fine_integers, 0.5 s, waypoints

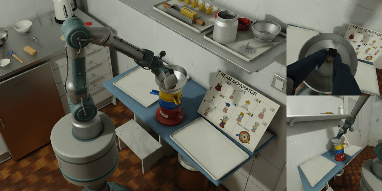R 540 -4 344, 67 11 -74, 17 -99 0, 21. Base. Camera -201 -1200 1449, 32 67 -67, 89 -46 -4
54039,-420,34390,-28639,-2424,-11115,2059,0,0,0

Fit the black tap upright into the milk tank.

54123,-223,34270,-28605,-2374,-11020,3875,15,-8,0
